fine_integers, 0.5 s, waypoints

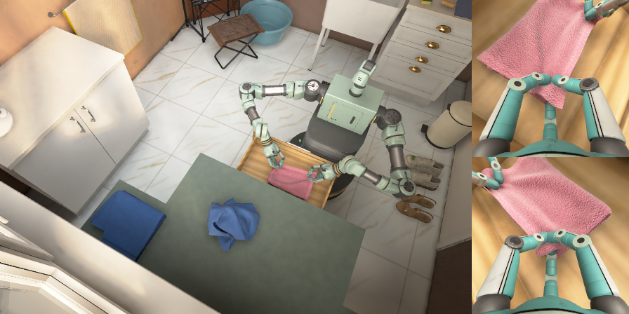R 461 -207 724, 26 64 -72, 41 -75 -52, 2, tips 0 -10 145, 6 -3 141, -8 7 145. L 438 -24 725, 27 -64 -72, -40 -75 52, 4, tips 0 12 144, 9 -2 143, -8 -5 144. Base. Camera 1254 -57 2183, -43 -23 -87, -47 88 0
46126,-20655,72427,-24097,-4122,-5125,224,0,-1005,14464,624,-289,14064,-772,703,14488,43833,-2393,72510,24106,-4009,5224,421,0,1174,14353,859,-212,14346,-841,-489,14364,0,0,0

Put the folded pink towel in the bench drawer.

46152,-20730,72636,-24092,-4139,-5174,3662,0,-2590,14647,2263,1312,14671,-2296,1302,14623,43743,-2333,72735,24087,-4043,5233,3685,0,2593,14661,2300,-1369,14654,-2304,-1294,14687,-3,3,-3
